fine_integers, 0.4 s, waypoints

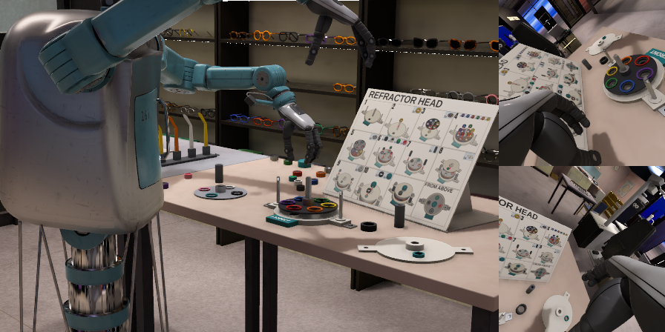R 525 13 1230, 0 0 -100, 100 0 0, 96, tips 15 -12 123, 21 106 124, 4 106 125. L 438 341 961, 1 -1 -100, -86 51 -1, 36, tips 15 -21 125, 24 -73 126, 7 -72 126. Base. Camera 504 -1558 1340, -10 97 -21, 99 10 0
52536,1289,123013,-22214,-22204,-7,9600,1501,-1200,12308,2122,10561,12426,404,10631,12533,43758,34146,96084,15593,-27258,194,3629,1486,-2112,12460,2389,-7269,12581,657,-7212,12552,0,0,0

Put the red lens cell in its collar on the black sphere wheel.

52529,1313,123017,-22224,-22208,2,9600,1500,-1198,12309,2123,10560,12426,403,10630,12534,42910,48693,93317,14273,-28039,48,3714,1499,-2000,12465,2384,-7328,12577,654,-7284,12547,12,-3,1
